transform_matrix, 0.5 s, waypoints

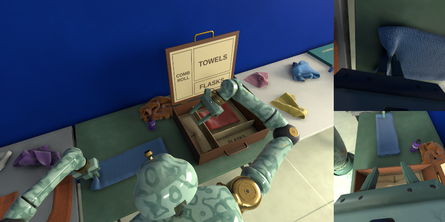R 511 -269 211, 7 73 -68, 99 5 16, 58. L 517 273 16, 1 -13 -99, 1 -99 13, 11. Base. Camera 17 48 924, 62 -22 -75, -38 -93 -5
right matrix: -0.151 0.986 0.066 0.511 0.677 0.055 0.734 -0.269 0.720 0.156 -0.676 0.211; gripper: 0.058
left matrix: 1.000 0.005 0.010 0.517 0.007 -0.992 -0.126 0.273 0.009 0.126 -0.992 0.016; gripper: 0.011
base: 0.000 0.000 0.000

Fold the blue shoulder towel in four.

right matrix: -0.151 0.986 0.066 0.512 0.678 0.055 0.733 -0.269 0.720 0.155 -0.677 0.211
left matrix: 1.000 0.004 0.007 0.517 0.005 -0.992 -0.125 0.271 0.007 0.125 -0.992 0.033; gripper: 0.006
